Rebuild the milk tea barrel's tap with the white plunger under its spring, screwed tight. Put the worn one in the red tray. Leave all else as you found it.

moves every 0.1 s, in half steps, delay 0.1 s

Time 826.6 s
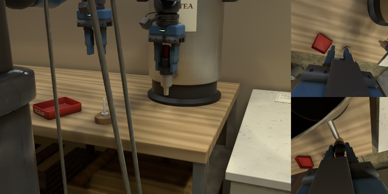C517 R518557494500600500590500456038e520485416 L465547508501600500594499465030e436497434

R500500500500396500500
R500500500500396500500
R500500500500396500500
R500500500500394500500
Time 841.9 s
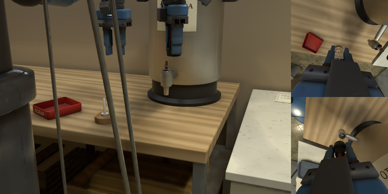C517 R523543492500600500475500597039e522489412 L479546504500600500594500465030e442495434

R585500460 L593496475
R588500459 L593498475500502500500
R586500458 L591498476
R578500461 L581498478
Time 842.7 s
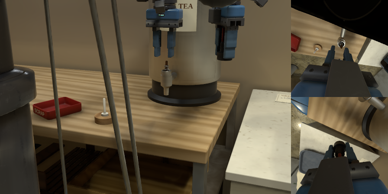C517 R556543476500600500475500597039e534495400 L517546494500600500593500464030e461486437

R501498498
hold
hold
hold
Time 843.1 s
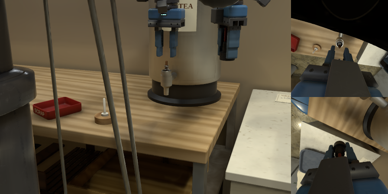C517 R557543475500600500475500597039e535496399 L517546494500600500593500464030e462486437

hold
hold
L500510500502498501500
L500524500
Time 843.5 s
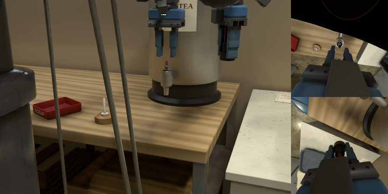C517 R557543475500600500475500597039e535496399 L518546494500600500593500464030e462486437

L500530500
L502528501
L500526500
L500520500
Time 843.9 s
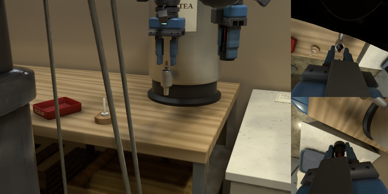C517 R557543475500600500475500597039e535496399 L518553494500600500594500465030e463485437

L500510500
hold
hold
L498500499500500500480
hold
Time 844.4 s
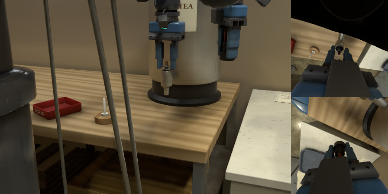C517 R557543475500600500475500597039e535496399 L518555494500600500594500465030e463485437

hold
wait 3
L500498500500500500496
hold
hold
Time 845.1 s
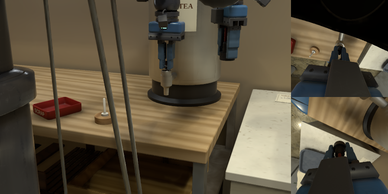C517 R557543475500600500475500597039e535496399 L518555494500600500594500465013e463485437

L501500498
hold
hold
L500484500
L500466500
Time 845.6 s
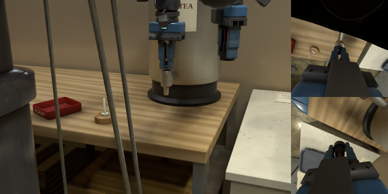C517 R557543475500600500475500597039e535496399 L518554494500600500594500465013e463485437

L500452500
L498442499
L498444499
L493456497
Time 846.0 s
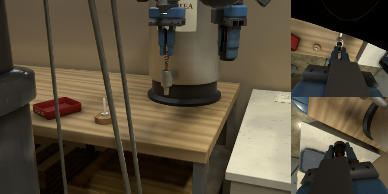C517 R557543475500600500475500597039e535496399 L518543494500600501594500465013e462486437

L477472492
L458488485
L436500477
L417510470
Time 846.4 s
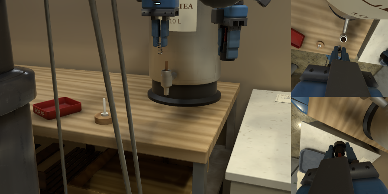C517 R557543475500600500475500597039e535496399 L511538492500600501594500465013e459489434

L409524468
L409536468
L411544467
L417548470
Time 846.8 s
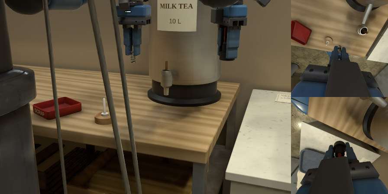C517 R557543475500600500475500597039e535496399 L491544485500600500594500465013e445499424

L430550476
L441548479
L457548484
L468548489
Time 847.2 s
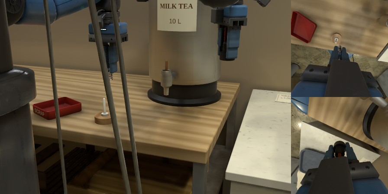C517 R557543475500600500475500597039e535496399 L476555480500600500594500465013e434504414

L481542493
L493532497
L497516501
hold
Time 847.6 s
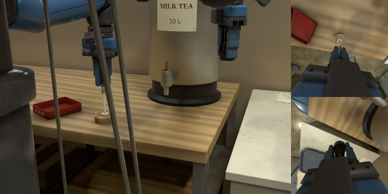C517 R557543475500600500475500597039e535496399 L473564479500600500594500465013e431505410

L500498500
hold
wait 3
L502508501
L502516501
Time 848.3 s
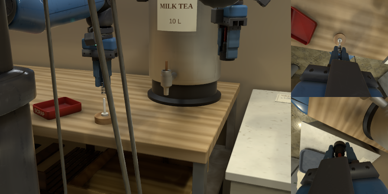C517 R557543475500600500475500597039e535496399 L473564479500600500594500465013e431505410

L501518498
L500520500
L500524500
L500526500
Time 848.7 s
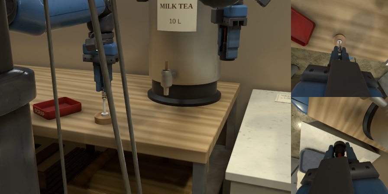C517 R557543475500600500475500597039e535496399 L473568479500600500594500465013e431505411

L500530500
L500534500
L498532499
L499524497
